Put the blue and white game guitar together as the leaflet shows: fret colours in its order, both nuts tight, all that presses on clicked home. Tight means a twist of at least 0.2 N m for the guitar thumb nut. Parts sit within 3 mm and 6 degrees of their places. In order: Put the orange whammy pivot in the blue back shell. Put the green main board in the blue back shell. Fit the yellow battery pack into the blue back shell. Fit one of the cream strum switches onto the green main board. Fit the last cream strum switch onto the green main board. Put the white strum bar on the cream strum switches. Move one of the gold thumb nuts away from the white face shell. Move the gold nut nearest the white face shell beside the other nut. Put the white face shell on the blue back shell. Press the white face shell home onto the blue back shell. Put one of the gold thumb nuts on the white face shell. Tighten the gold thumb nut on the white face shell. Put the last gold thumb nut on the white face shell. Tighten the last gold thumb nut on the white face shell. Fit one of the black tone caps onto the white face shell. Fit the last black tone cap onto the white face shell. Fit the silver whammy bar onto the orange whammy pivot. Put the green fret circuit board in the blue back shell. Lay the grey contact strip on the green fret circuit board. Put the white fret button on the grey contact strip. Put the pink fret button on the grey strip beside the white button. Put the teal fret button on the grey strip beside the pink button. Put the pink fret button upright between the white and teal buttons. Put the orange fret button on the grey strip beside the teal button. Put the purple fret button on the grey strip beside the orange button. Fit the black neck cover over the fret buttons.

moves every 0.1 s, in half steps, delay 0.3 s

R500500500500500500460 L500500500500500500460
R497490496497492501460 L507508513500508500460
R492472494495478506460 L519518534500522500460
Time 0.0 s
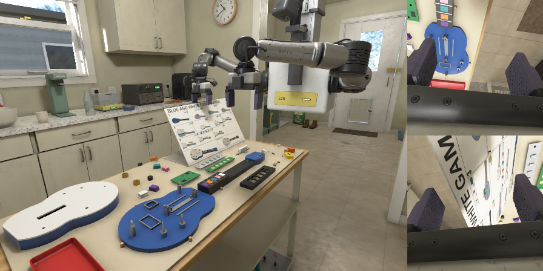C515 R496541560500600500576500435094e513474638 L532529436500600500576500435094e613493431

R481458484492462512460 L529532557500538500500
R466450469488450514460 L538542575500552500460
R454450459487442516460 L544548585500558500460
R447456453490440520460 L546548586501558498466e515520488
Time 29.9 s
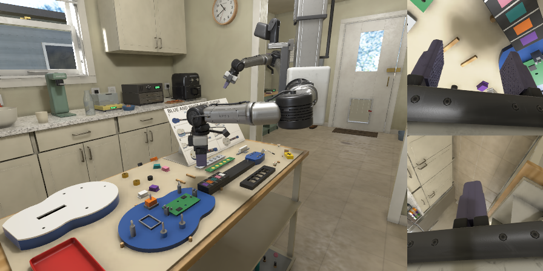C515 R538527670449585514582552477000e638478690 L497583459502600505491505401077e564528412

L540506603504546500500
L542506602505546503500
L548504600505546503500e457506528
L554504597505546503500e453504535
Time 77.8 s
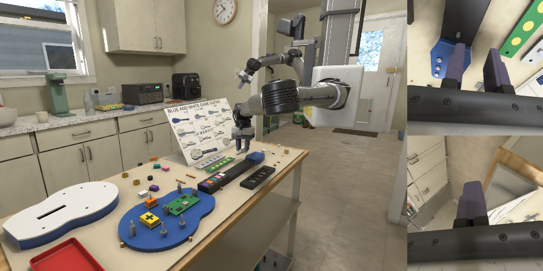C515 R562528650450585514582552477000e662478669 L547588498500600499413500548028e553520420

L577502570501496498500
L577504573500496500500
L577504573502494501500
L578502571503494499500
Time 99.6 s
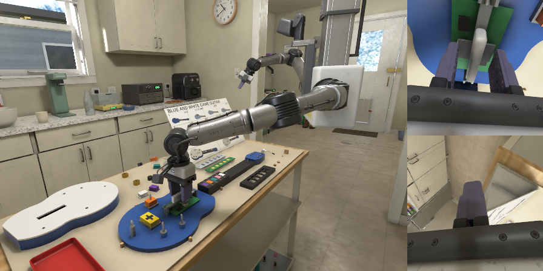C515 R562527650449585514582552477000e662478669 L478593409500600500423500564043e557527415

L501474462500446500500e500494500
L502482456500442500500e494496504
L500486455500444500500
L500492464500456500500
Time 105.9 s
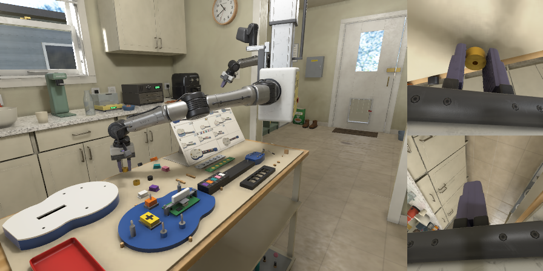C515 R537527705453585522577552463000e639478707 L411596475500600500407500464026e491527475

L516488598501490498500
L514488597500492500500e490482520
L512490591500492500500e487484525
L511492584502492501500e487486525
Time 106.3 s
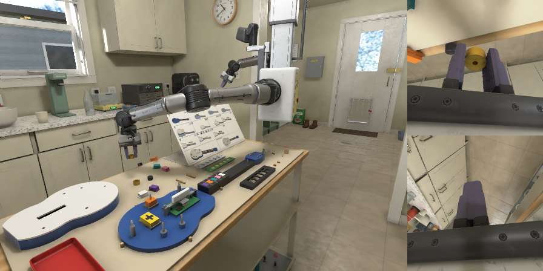C515 R537527705453585522577552463000e639478707 L414590496500600500410500457026e491523476

L510494561502494501500
L507496535501496498500
L502498514
L500498504
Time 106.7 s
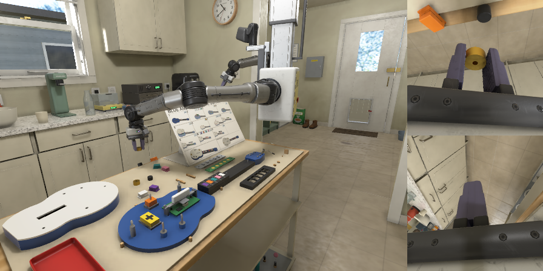C515 R537527705453585522577552463000e639478707 L417588516499600500413499451026e488520480

hold
hold
B500500501
B498501509
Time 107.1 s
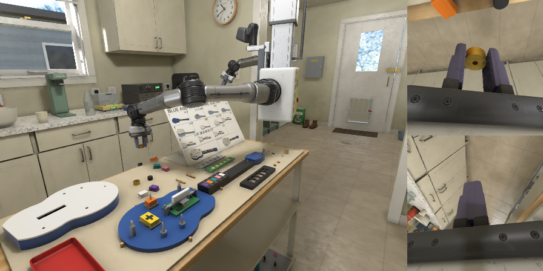C515 R537527705453585522577552463000e639478707 L418587518500600500413500450026e488520481

B494502525
B489503542
B486504555
B484505563
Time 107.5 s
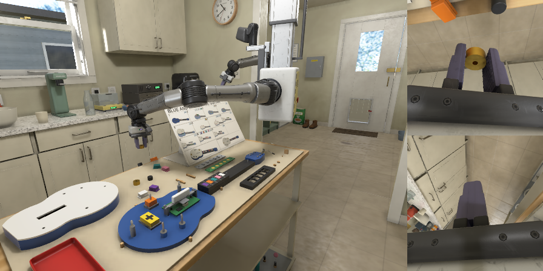C515 R533527702452585521578553466000e635478707 L420587511500600500415500448026e492520477

B484506566
B485507562
B488507554
B491506542
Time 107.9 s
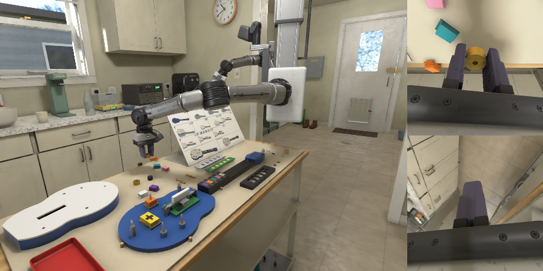C515 R515527681449585512583552481000e615478705 L440587473500600500426500433026e516520453

B494503525
B498501509
hold
hold
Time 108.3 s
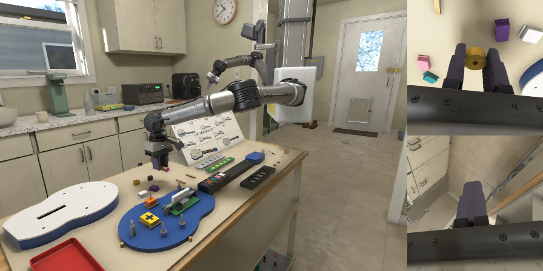C515 R505528664448585505585552492000e600477701 L457587447500600500435500424026e535520437

hold
hold
hold
hold
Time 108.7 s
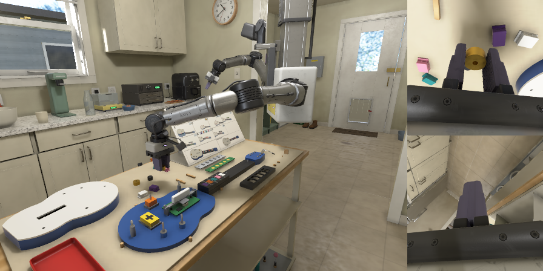C515 R505527664448585505585552492000e600478701 L457587448500600500435500424026e535520438

L495508515
L491520531
L485534553
L482540567
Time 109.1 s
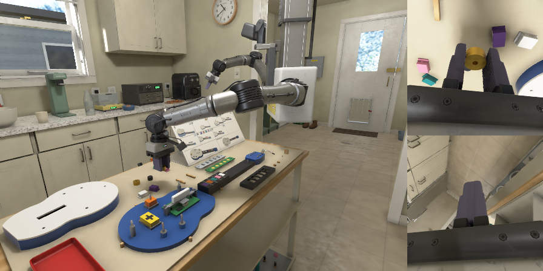C515 R505528664448585505585552492000e600478701 L456588449500600500435500424026e534520438

L482540567
L483536556
L487526538
L493514523e487500516
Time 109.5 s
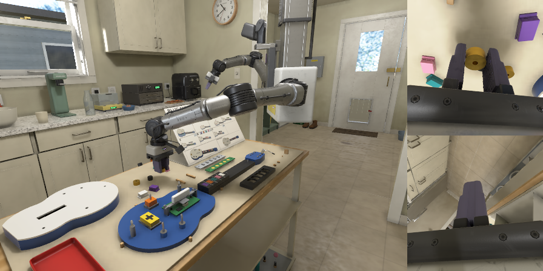C515 R505527664448585505585552492000e600478701 L452597463500600500435500424026e528524445

L497506510
hold
hold
hold
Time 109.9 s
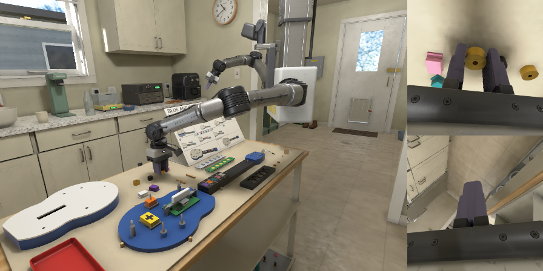C515 R505527664448585505585552492000e600478701 L451600468500600500435500424026e525525449

L502510501
L502518501
L500520500
L500516500
L500512500
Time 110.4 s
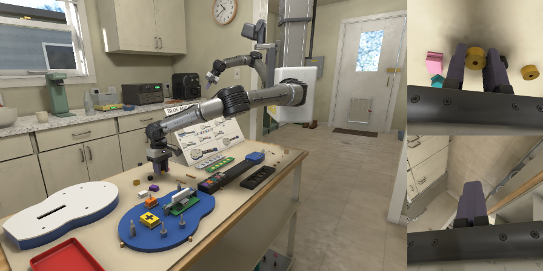C515 R505527664448585505585552492000e600478701 L451601468500600500435500424026e525526449

L500510500
hold
hold
hold
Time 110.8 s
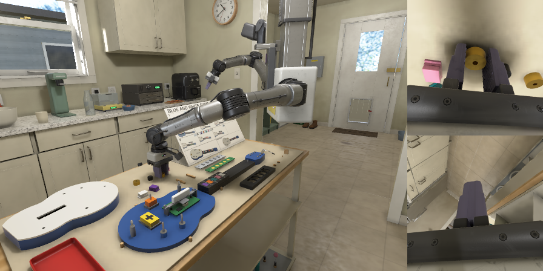C515 R505527664448585505585552492000e600478701 L451605468500600500435500424026e525528449

hold
L500500500500500500518
hold
hold
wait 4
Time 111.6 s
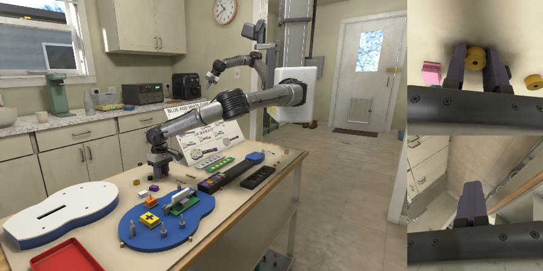C515 R505527664448585505585552492000e600478701 L451605468500600500435500424034e525528449

hold
L500496500
L500490500
L498474495
L499456488
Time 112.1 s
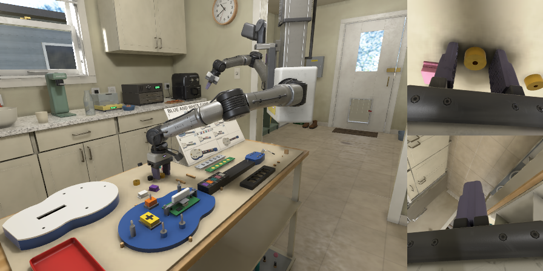C515 R505527664448585505585552492000e600478701 L451605468500600500435500424044e525528449

L499450466
L498458438
L499472419e515490483
L499482410e512496486
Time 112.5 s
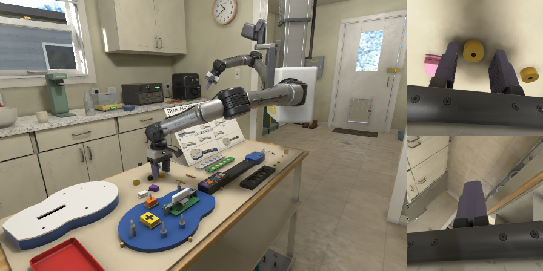C515 R505527664448585505585552492000e600478701 L451598466500600500435500424044e527525447

L498488411e512502490
L499494419
L499496435
L499496457
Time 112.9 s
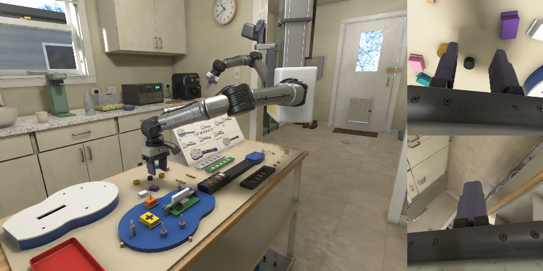C515 R505527664448585505585552492000e600478701 L450592448500600501435500424044e529524444

L499498479
L499500493
hold
hold
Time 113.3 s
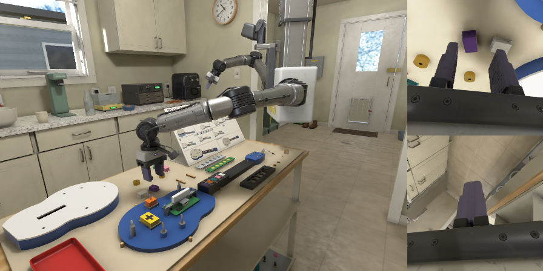C515 R505527664448585505585552492000e600478701 L450591435500600501435500424044e529526444

hold
hold
hold
L499500502
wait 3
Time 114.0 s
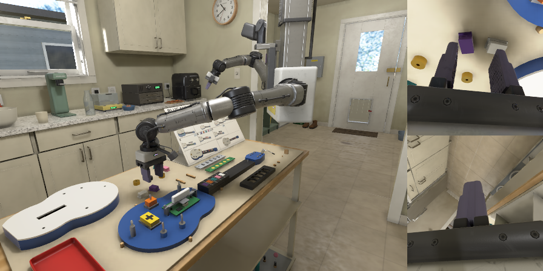C515 R505527664448585505585552492000e600478701 L450591435500600500435500424044e529526444

B504497500
B514490500
B526482500
B536475500
B539473500
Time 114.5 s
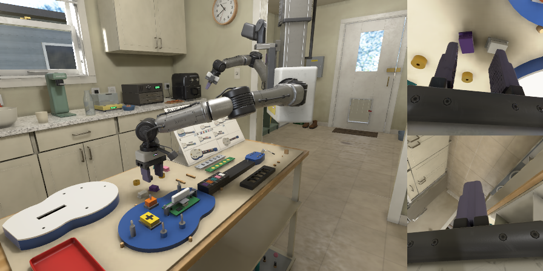C515 R503528666448585505585552492000e598478703 L449591436500600500435500424044e527526446

B535476501
B524483501
hold
hold
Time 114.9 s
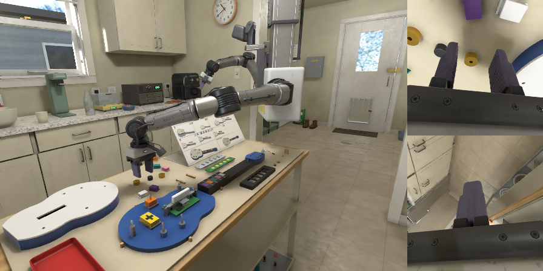C515 R489527678448585505585553492000e583478715 L434591449500600500435500424044e512526458

hold
hold
hold
hold
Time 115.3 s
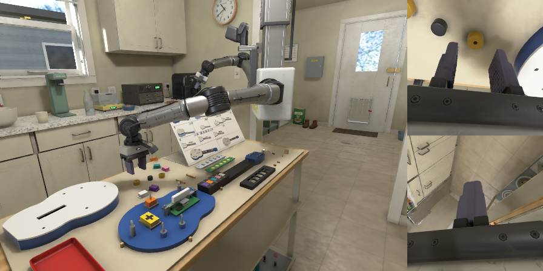C515 R486528680448585504585552492000e581478717 L432591451500600500436500424044e510526460

hold
hold
hold
hold
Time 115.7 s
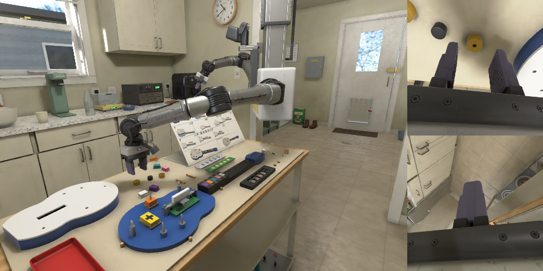C515 R486527680448585505585552492000e581478717 L431591451500600500435500424044e510526460

L496512503
L490524506
L486538511
L485548512
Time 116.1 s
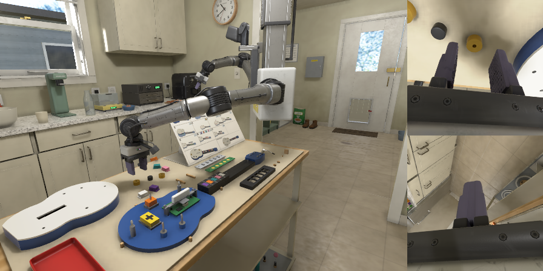C515 R486527680448585505585552492000e581478717 L431592451500600500435500424044e510526460

L489546508
L496536504
L500524500
L501514498
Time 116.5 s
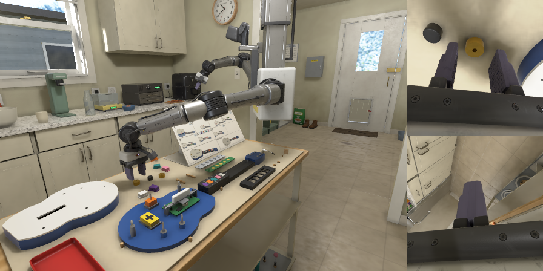C515 R486527680448585505585552492000e581478717 L428601453500600500435500424044e506533466

L498506499
hold
hold
hold
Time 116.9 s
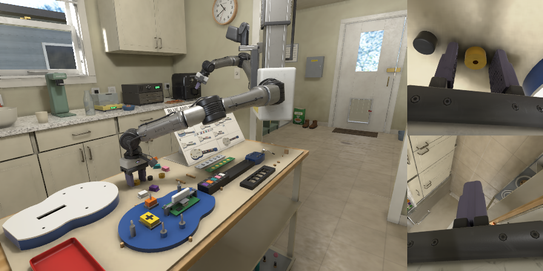C515 R486527680448585505585552492000e581478717 L428605453500600500435500424044e505536468

hold
hold
hold
L503500499
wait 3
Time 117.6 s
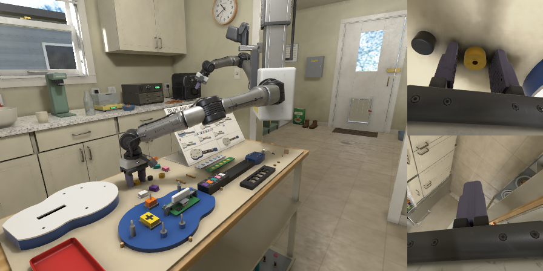C515 R486527680448585505585552492000e581478717 L428605453500600500435500424044e505535467

L500500500500500500460
L500500500500500500460
L500500500500500500460
hold
L500500500500500500460
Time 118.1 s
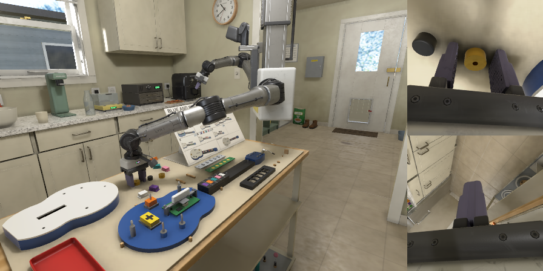C515 R486527680448585505585552492000e581478717 L428605453500600500435500424044e505535467

hold
hold
hold
L500498500
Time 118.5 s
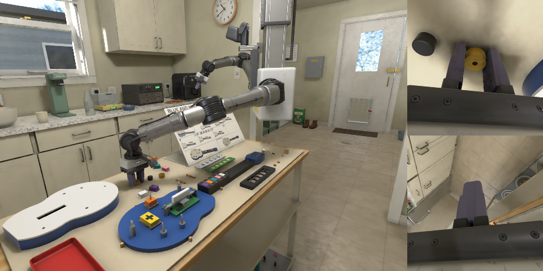C515 R486527680448585505585552492000e581478717 L428605453500600500435500424026e505535467

L500492500
L500480500
L504460502
L513444505
L537446514e542444443
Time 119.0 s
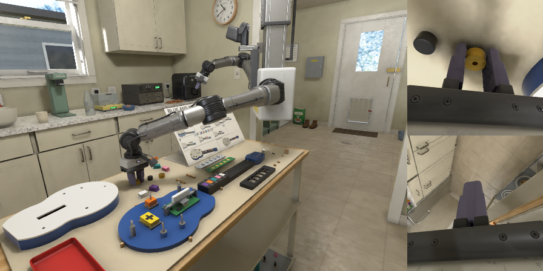C515 R486527680448585505585552492000e581478717 L429602453500600500435500424026e506534466

L563460525
L580486532
L587512535
L587524535
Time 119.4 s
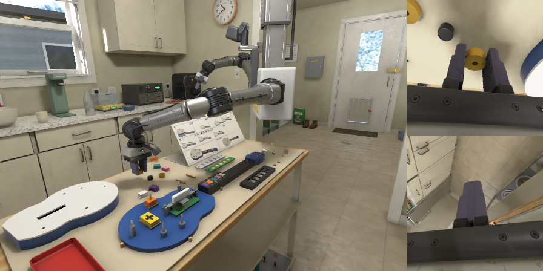C515 R485527680448585505585553492000e581477717 L436592456499600500435499424026e515523455

L586528534
L582528533e550500467
L572526530
L552518522
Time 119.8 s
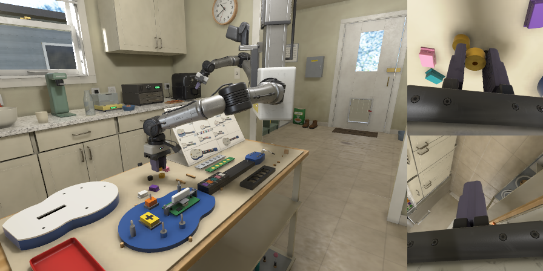C515 R486527680448585505585552492000e581477717 L457596465500600500435500424026e529523443

L529510513
L513506505
L504502502
hold
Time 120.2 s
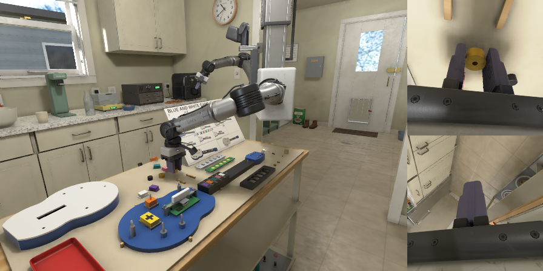C515 R486527680448585505585552492000e581478717 L467600469500600500435500424026e536523438

hold
L500510500
L500518500
L500520500
L498518499
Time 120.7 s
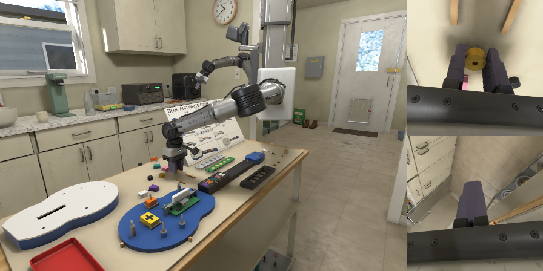C515 R486527680448585505585552492000e581478717 L467601469500600500435500424026e536523438

L499512497
L501508498
hold
hold
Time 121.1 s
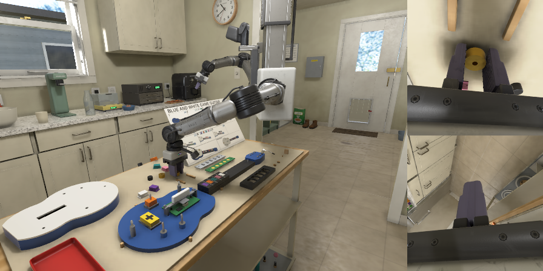C515 R486527680448585505585552492000e581478717 L467604469500600500435500424026e535524439

hold
L500502500500500500512
hold
hold
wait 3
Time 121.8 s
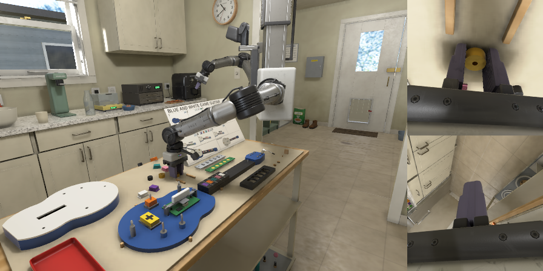C515 R486527680448585505585552492000e581478717 L467605469500600500435500424029e535525439

L500494500
L500482500
L492462498500502504500
L481438493498502513500
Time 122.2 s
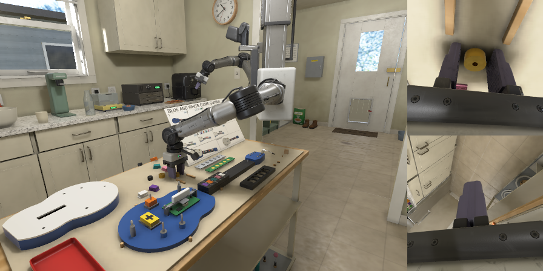C515 R486527680448585505585552492000e581478717 L467605469500600500435500424038e535525439

L458434481496504521500
L428448466496504525500e493480505
L406470459498504526500
L396484457497504528500
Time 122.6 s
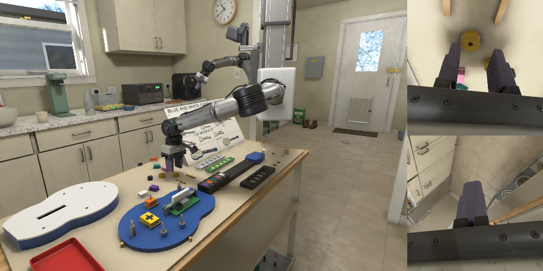C515 R486527680448585505585552492000e581478717 L462593467491600499434493425038e538522437

L396498454494504529500
L396502452494506529500
L396502452494506529500
L396500452494504529500e445518542
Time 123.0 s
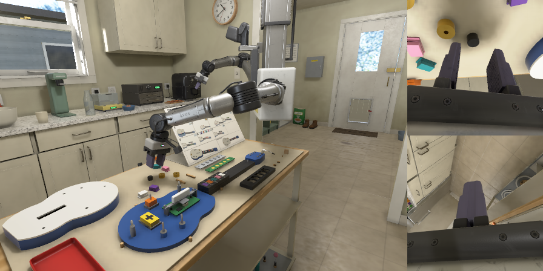C515 R486527680448585505585552492000e581478717 L438589456469595497435476428038e531521442

L397500455494504529500
L399500456493504528500
L418502463495502524500
L446502475496500516500
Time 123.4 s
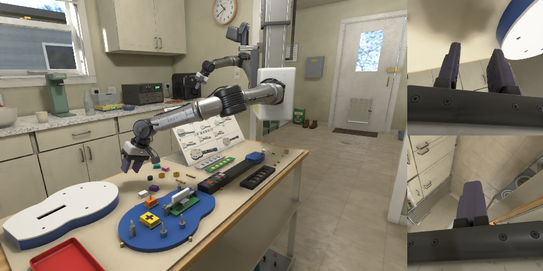C515 R485527680448585505585552492000e581477717 L415589446450587496439461431038e519526451

L470502485497500510500
hold
hold
hold
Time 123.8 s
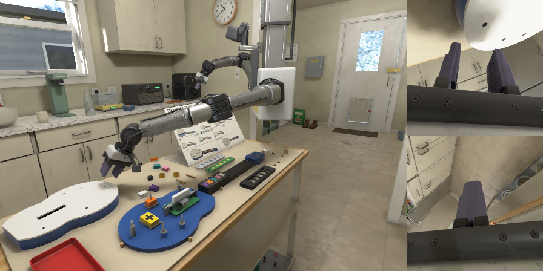C515 R485527680448585505585552492000e581477717 L405589441441581494443453433038e510533461

L510502489489498490505
L522502478477496479500
L537502467463494470500
L548504459455492461500
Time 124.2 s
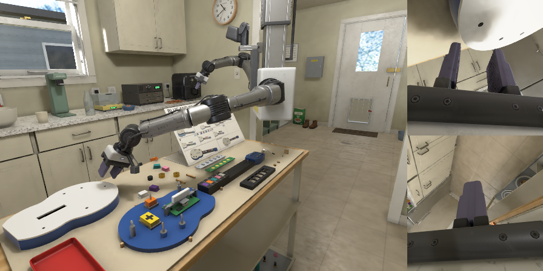C515 R486527680448585505585552492000e581477717 L406589440444582491442453434038e510533461

L552502455452492458500e481474520
L549500456454492459500e484488523
L541496463461492467500e487502516
L531500475472494475500e488510514
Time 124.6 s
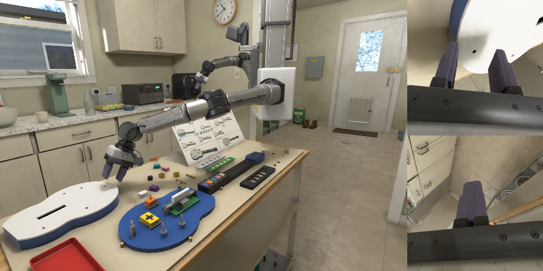C515 R486528680448585505585552492000e581478717 L417590430471586458430451448043e508527463

L515500488485496486500
L504500497
hold
hold
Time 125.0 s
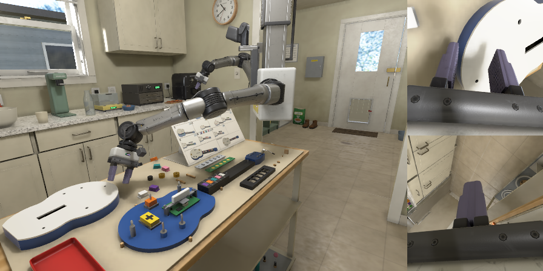C515 R486527680448585505585552492000e581478717 L422589426485581443425453454043e506528466

hold
hold
B503498500
B513491500
B523484500
